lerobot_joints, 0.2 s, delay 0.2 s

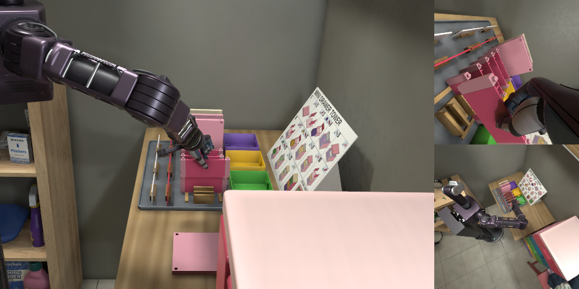R joints 79 53 -118 107 13 -18 34, 501 -135 913, 45 -7 -89, 36 93 10, 0, tips 12 33 105, 20 44 106, 6 45 106, -8 34 51, -18 33 46. Torso joints 757. Base. Camera 16 -1231 1525, 39 82 -42, 91 -41 5
{"j1.pos": 78.8, "j2.pos": 52.6, "j3.pos": -117.7, "j4.pos": 106.6, "j5.pos": 13.2, "j6.pos": -18.3, "j7.pos": 33.9, "grip.pos": 0, "thumb_x.pos": 12.5, "thumb_y.pos": 33.1, "thumb_z.pos": 104.7, "index_x.pos": 20.1, "index_y.pos": 44.4, "index_z.pos": 106.0, "middle_x.pos": 5.8, "middle_y.pos": 44.9, "middle_z.pos": 105.6, "ring_x.pos": -8.3, "ring_y.pos": 33.6, "ring_z.pos": 51.0, "little_x.pos": -18.0, "little_y.pos": 33.0, "little_z.pos": 46.0, "t1.pos": 757.1, "forward.pos": 0.0, "left.pos": 0.0, "turn_left.pos": 0.0}

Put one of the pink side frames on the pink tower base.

{"j1.pos": 79.7, "j2.pos": 52.7, "j3.pos": -118.4, "j4.pos": 107.1, "j5.pos": 13.9, "j6.pos": -18.3, "j7.pos": 33.7, "grip.pos": 0, "thumb_x.pos": 13.4, "thumb_y.pos": 42.6, "thumb_z.pos": 101.7, "index_x.pos": 19.0, "index_y.pos": 39.8, "index_z.pos": 104.4, "middle_x.pos": 5.4, "middle_y.pos": 40.4, "middle_z.pos": 103.5, "ring_x.pos": -8.3, "ring_y.pos": 34.6, "ring_z.pos": 48.6, "little_x.pos": -18.0, "little_y.pos": 34.0, "little_z.pos": 44.6, "t1.pos": 756.7, "forward.pos": -0.1, "left.pos": -0.1, "turn_left.pos": 0.0}
